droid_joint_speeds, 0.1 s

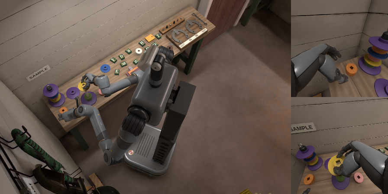R joints 15 12 -50 110 -24 -91 121, 531 -7 225, 45 41 -79, 58 -81 -9, 17, tips 17 23 123, 25 68 125, 6 45 64, -14 43 56. L joints 9 33 -43 99 -18 -65 127, 586 184 110, 48 -32 -82, -55 -84 0, 68, tips 17 -4 124, 27 -89 125, 6 -89 125, -13 -40 67. Torso joints 836. Base. Camera -88 600 1685, 13 -42 -90, -93 -37 4

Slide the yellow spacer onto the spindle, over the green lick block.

[-0.05, 0.05, 0.02, 0.03, 0.05, 0.14, 0.00, 0.97, 0.000, 0.000, 0.000, 0.000, 0.000, 0.000, 0.000, 0.000, 0.000, 0.000, 0.000, 0.000, 0.00, 0.00, 0.00, 0.00, 0.00, 0.00, 0.00, 0.29, 0.000, 0.000, 0.000, 0.000, 0.000, 0.000, 0.000, 0.000, 0.000, 0.000, 0.000, 0.000, 0.000, 0.000, 0.000, 0.00]
